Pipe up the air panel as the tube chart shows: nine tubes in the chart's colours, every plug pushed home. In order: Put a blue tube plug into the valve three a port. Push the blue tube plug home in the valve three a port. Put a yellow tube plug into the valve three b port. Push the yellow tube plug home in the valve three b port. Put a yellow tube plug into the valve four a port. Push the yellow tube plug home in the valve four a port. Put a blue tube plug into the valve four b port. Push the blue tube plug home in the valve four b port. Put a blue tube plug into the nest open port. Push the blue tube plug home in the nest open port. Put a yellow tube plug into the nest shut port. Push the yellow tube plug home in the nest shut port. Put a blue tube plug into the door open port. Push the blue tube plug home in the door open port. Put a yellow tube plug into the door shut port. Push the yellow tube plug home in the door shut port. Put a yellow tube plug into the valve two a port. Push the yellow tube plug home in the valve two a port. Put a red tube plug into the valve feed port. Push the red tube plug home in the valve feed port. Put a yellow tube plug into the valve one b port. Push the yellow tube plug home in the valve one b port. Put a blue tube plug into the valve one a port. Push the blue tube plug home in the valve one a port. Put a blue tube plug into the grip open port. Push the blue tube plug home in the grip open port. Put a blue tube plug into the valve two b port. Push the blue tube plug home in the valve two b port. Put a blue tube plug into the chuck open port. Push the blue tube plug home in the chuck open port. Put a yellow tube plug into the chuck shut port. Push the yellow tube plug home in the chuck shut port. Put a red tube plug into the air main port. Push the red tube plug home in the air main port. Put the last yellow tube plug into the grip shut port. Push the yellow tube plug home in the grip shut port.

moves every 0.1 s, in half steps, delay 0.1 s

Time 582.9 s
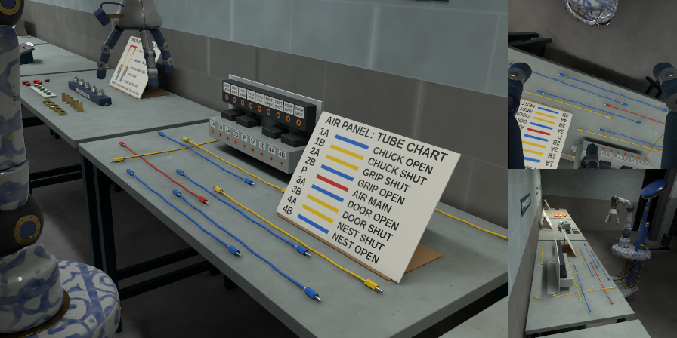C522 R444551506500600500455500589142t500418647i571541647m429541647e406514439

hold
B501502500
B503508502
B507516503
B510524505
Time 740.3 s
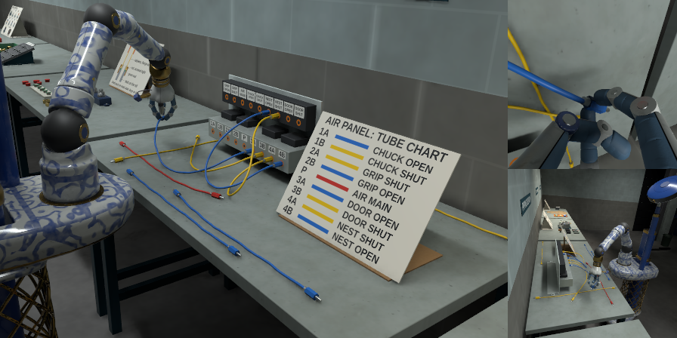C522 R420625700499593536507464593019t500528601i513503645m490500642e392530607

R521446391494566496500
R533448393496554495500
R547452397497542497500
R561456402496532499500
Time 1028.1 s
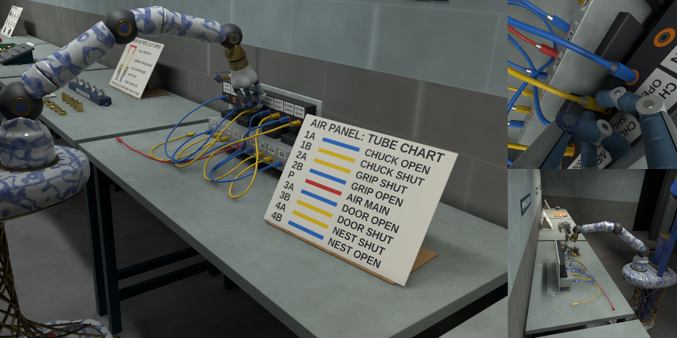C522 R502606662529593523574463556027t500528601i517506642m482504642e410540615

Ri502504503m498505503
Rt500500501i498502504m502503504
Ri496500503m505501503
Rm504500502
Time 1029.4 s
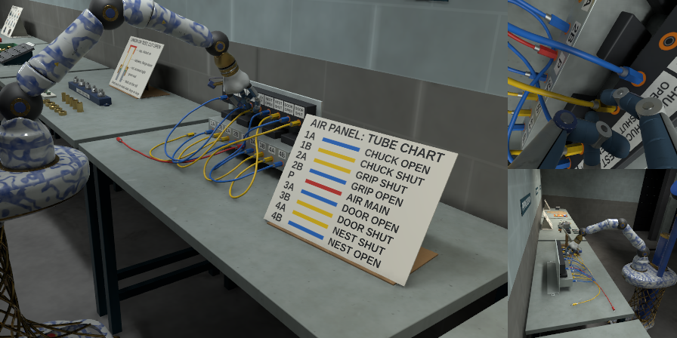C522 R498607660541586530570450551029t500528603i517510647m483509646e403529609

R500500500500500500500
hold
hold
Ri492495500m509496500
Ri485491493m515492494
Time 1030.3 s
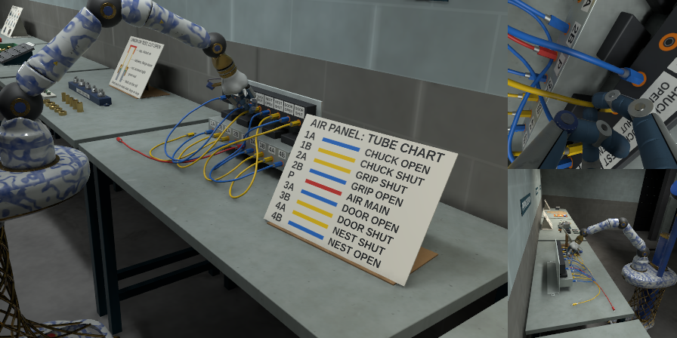C522 R498607660542586530570448550016t500528603i509502644m490502644e402528609

Rt500500499i481495488m518495489
hold
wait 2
R503500503
R511498507
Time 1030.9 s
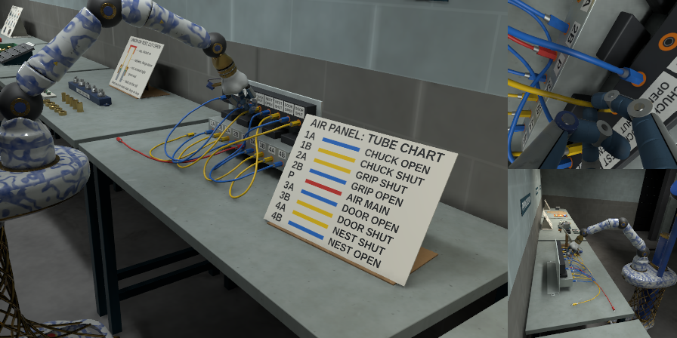C522 R498607660542586530570448550015t500528602i509502644m490502644e402528609

R517498511
R519498512
R520500514
R520500516t500500499m517503492
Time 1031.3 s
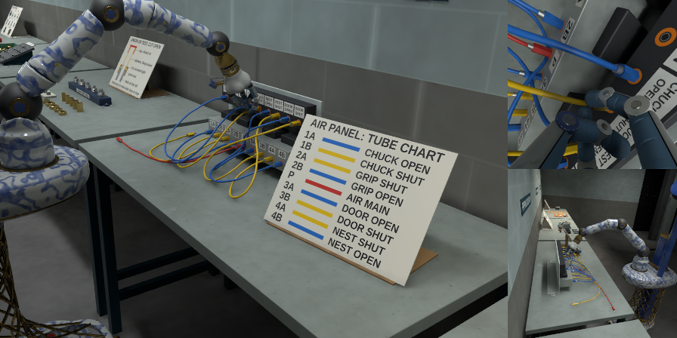C522 R501607661541586530570449550018t500528602i509492640m491493641e404531610

R522500516i483506493m516506494
R522502516i484508494m516508495
Ri481507493m518507494
Rt500500501
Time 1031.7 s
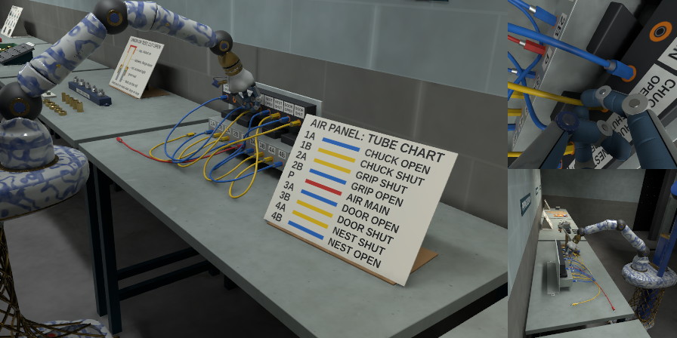C522 R502606662541586530570449550021t500528601i509490639m491490639e406533611

hold
R511504509
R509504507
R500506500
R489506493
R486506490
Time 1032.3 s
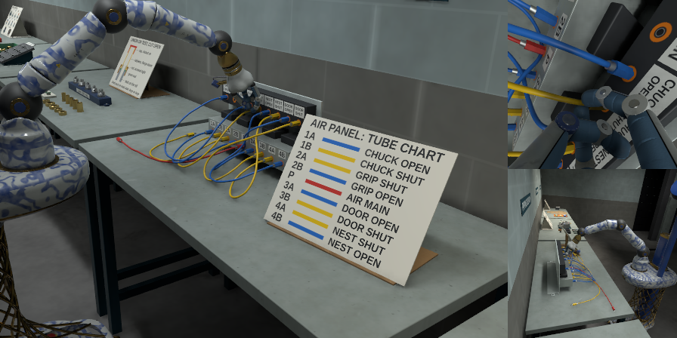C522 R502606662542586530570449550019t500528602i509492640m491492640e405532611

R487506492
R492504494
hold
Ri481497488m518497489
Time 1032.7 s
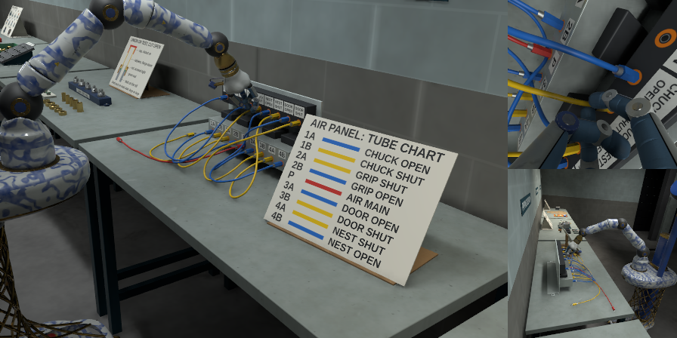C522 R500607661542586530570448550015t500528602i508500643m490500643e403529610

Ri481496488m518496489
Rt500500501i501502499m500502498
Ri509505499m491505499
hold
Ri509504499m491504499
R500500500t500500499i508506503m494505502
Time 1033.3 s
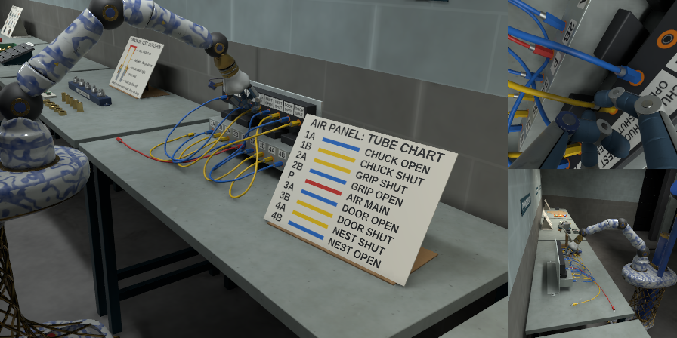C522 R499607661542586530570449550024t500528603i515504642m484504642e403529609

Rt500500498i502505504m499504503
Ri499503504m502503504
Ri497501502
Rt500500501m503501501
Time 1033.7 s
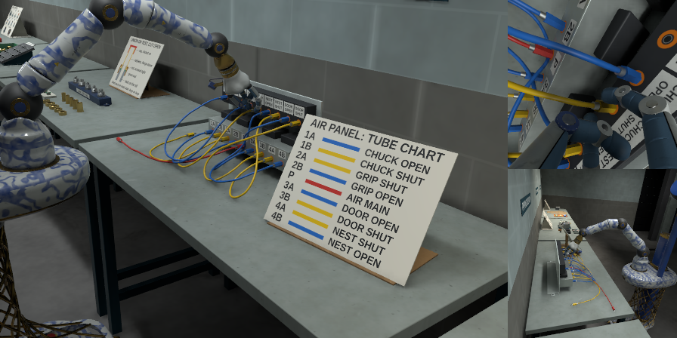C522 R499607661542586530570449550031t500528601i519509646m481509646e403529609

Rm502501501
hold
Rt500500501
hold
R499496498
R495482498
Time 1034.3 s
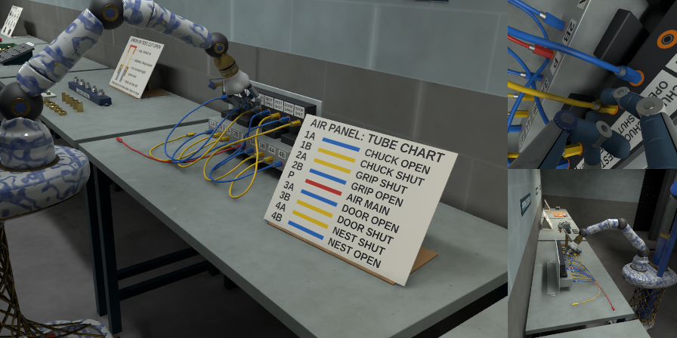C522 R499607661542586530570449550029t500529602i517509646m484510647e403529609

R484466497
R454448508497494503500
R421444521492488507500
R394458537489480512500
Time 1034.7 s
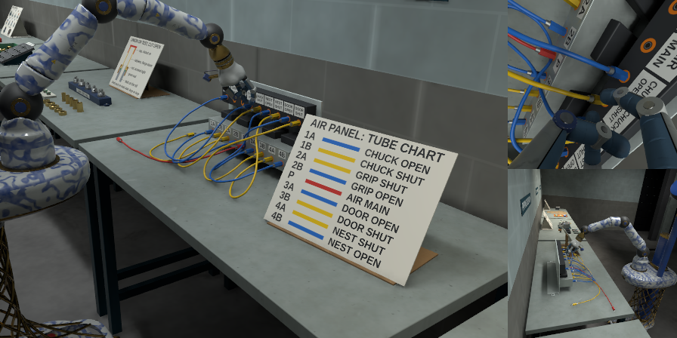C522 R493599661540587530569450553029t500528603i517509646m484510647e399525609

R384478549486474515500
R381494554484472516500
R379502559486472515500
R379508561491466511500
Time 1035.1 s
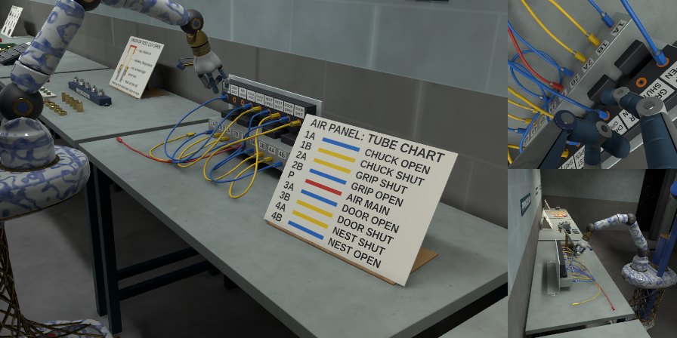C522 R469596671527592527562462568029t500529602i517509646m484510647e388518610

R381512560494456508500
R381518560498452505500
R382522562501452504500
R383524564503454501500
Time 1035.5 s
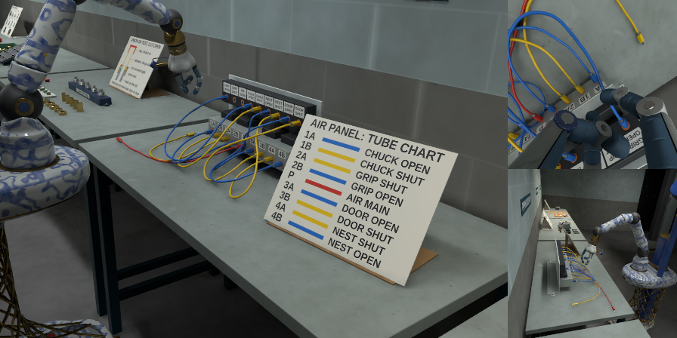C522 R440599685513594531537466587029t500528603i517509646m484510647e379513610

R384524563503454501500
R386530561504454501500
R389538558506452500500
R394552554507454502500
